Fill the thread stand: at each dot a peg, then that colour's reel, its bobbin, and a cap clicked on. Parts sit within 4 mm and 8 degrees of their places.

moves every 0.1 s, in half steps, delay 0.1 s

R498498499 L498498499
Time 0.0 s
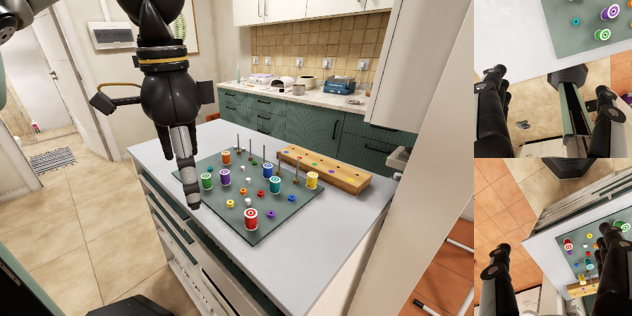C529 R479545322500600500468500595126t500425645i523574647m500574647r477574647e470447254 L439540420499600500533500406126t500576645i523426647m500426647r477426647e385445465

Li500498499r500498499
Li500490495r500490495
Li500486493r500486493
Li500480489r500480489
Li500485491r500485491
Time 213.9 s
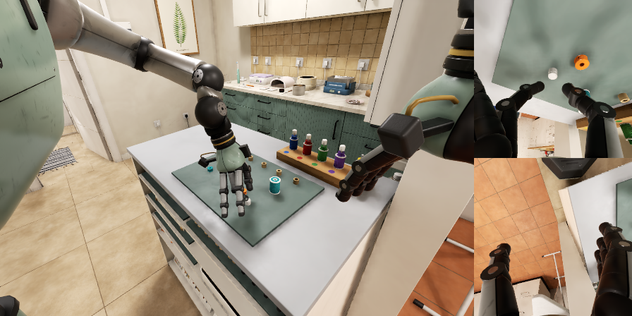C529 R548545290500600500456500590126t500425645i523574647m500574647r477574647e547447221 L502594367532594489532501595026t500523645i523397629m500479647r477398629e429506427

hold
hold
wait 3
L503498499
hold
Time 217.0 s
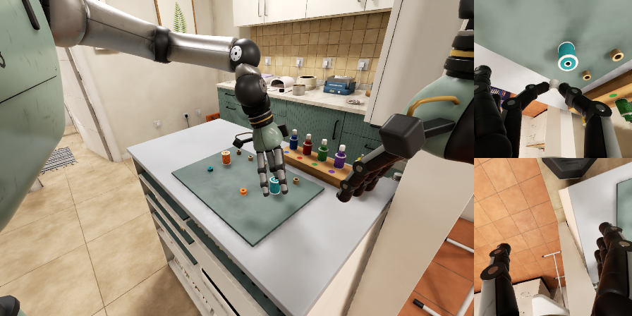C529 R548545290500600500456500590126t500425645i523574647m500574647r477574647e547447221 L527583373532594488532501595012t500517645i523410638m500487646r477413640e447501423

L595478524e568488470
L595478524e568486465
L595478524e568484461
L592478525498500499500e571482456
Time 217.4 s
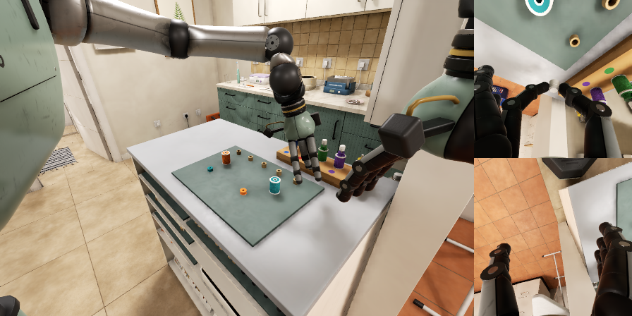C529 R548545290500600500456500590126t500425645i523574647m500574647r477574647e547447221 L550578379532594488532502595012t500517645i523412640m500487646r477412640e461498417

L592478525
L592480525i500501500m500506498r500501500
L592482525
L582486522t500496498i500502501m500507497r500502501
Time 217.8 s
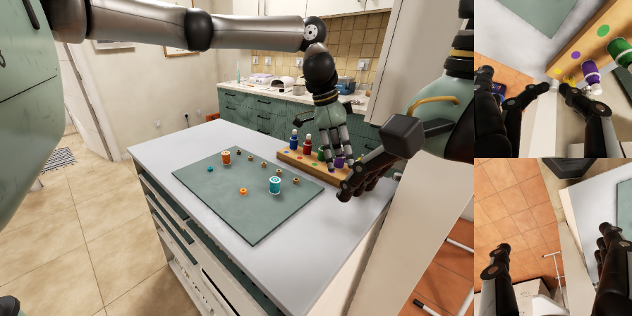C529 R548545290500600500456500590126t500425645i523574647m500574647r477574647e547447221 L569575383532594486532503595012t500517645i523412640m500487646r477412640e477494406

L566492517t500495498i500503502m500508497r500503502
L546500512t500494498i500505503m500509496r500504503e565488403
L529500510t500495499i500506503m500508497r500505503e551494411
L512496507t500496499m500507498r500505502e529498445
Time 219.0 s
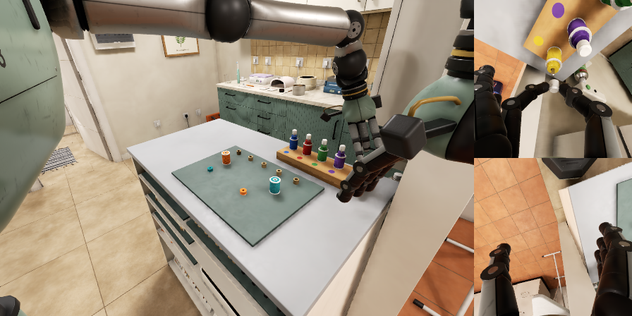C529 R548545290500600500456500590126t500425645i523574647m500574647r477574647e547447221 L590573388532594487532503595012t500517644i523413641m500487646r477413640e495490380

L490516497i500499499r500499500e513510468
L494508494e503506490
L490508501e501508494
L489506499t500498499m500502499e502510488
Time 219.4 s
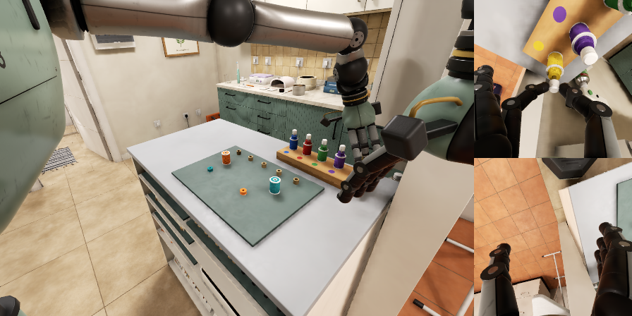C529 R548545290500600500456500590126t500425645i523574647m500574647r477574647e547447221 L589577388530595488532502595012t500517644i523412640m500487646r477411640e496491376

L489504499t500499500i500500501m500501500
Lt500501500m500499500
hold
L492500498t500502500m500499500
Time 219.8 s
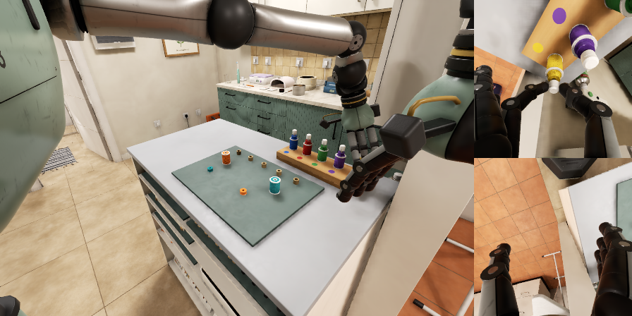C529 R548545290500600500456500590126t500425645i523574647m500574647r477574647e547447221 L589579388530594488532502595013t500518644i523410639m500486646r477411640e497492375

Lt500502500m500499500
Lt500505500m500496500
Lt500504500i500495496m500494500r500495497
Li500491493r500491493
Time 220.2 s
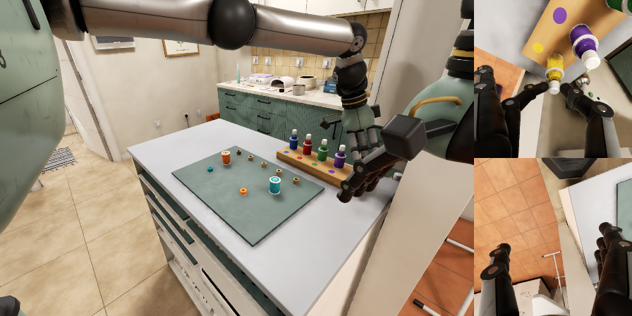C529 R548545290500600500456500590126t500425645i523574647m500574647r477574647e547447221 L589579388530595488532502595017t500520644i523411640m500485646r477411640e497493375

Lt500501500i500490492m500496500r500491493
L491490500i500491493r500492494
L491478500i500494495r500491493
L489472496r500493494
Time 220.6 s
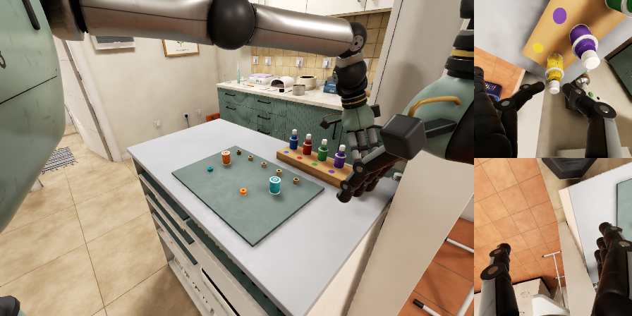C529 R548545290500600500456500590126t500425645i523574647m500574647r477574647e547447221 L589579388530595488532502595025t500523644i523403634m500480646r477405636e497492375

L484474484i500498498
L482482476
L483490474
L485498478
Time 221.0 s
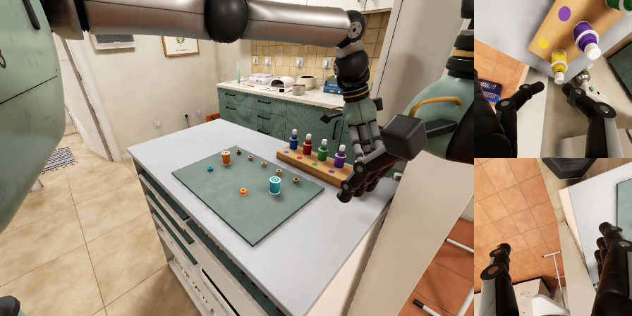C529 R548545290500600500456500590126t500425645i523574647m500574647r477574647e547447221 L588574385531594488532502595026t500523644i523398630m500479646r477398630e493490384

L491500488
L496502495r500499499
L497504498
L494504499
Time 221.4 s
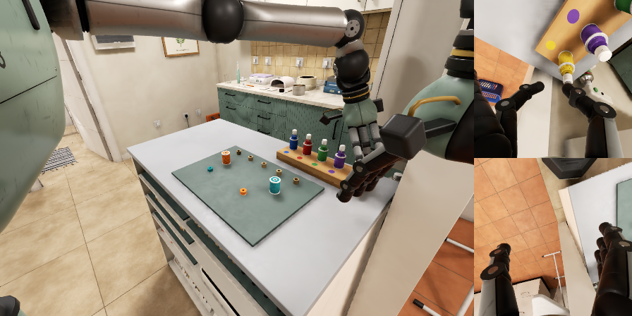C529 R548545290500600500456500590126t500425645i523574647m500574647r477574647e547447221 L587574383530595488532502595026t500523644i523398629m500479646r477398630e492490386

hold
Lt500500501
L496502500r500498498
Lt500501501
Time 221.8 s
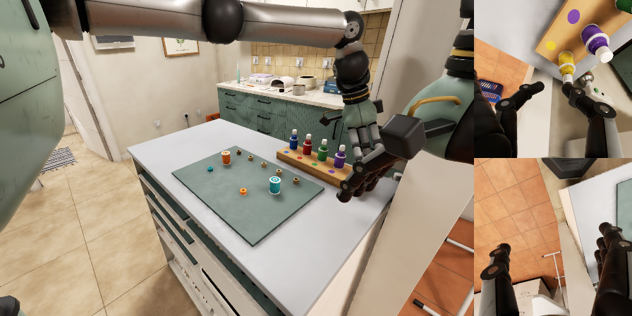C529 R548545290500600500456500590126t500425645i523574647m500574647r477574647e547447221 L587574383531594488532502595025t500522644i523398629m500479646r477399631e492490386

hold
hold
L494492499t500502501
L495486501
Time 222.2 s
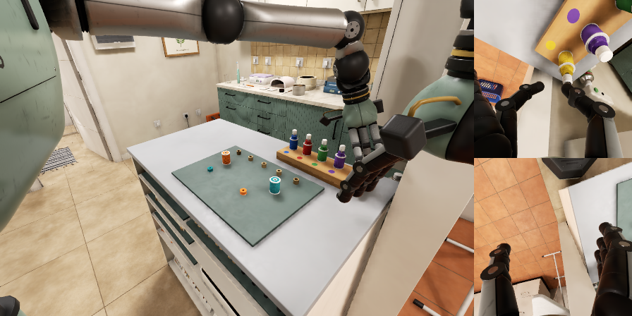C529 R548545290500600500456500590126t500425645i523574647m500574647r477574647e547447221 L587574383531594488532502595025t500522645i523398629m500479646r477399631e492490386

L499488511
L501498519
L502514524t500500499
L500524523t500497499m500501500r500498498
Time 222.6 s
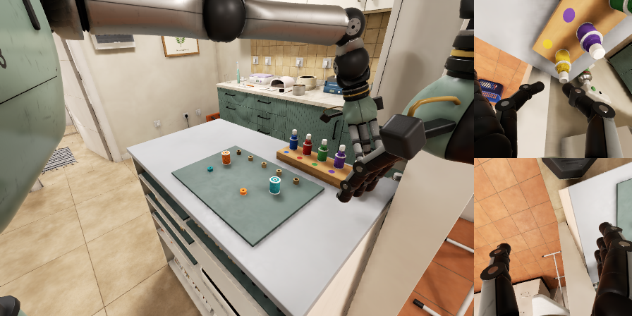C529 R548545290500600500456500590126t500425645i523574647m500574647r477574647e547447221 L587573384530595488532502595026t500523645i523398629m500479646r477399631e493489384

L498522512t500494499m500505500
L495514504t500495500
L493508500t500496500m500505500r500498498
L489504499t500496500m500505500
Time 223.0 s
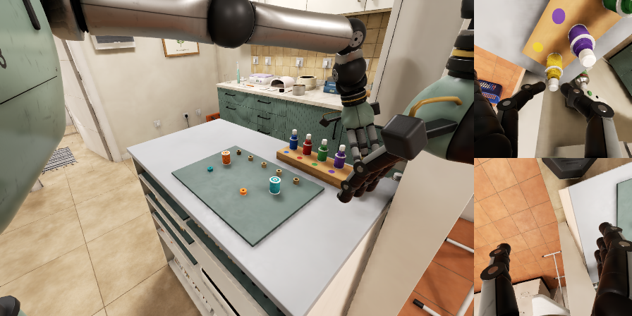C529 R548545290500600500456500590126t500425645i523574647m500574647r477574647e547447221 L589577388530595488532502595021t500520645i523398629m500481647r477399631e497492375

Lt500496500m500505500e495500513
L489500499t500496500m500505500
Lt500499500m500503499
L492496498t500496498i500503503m500508496r500499499
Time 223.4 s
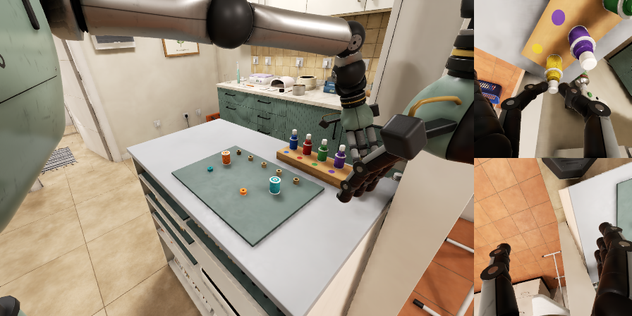C529 R548545290500600500456500590126t500425645i523574647m500574647r477574647e547447221 L589579388530595488532502595013t500516645i523398629m500486647r477400632e496492377

L492492498t500493497i500506505m500512494r500503502
L492490498m500512495r500506505
Lt500492497i500506505r500507505
Li500506505m500512496r500505503
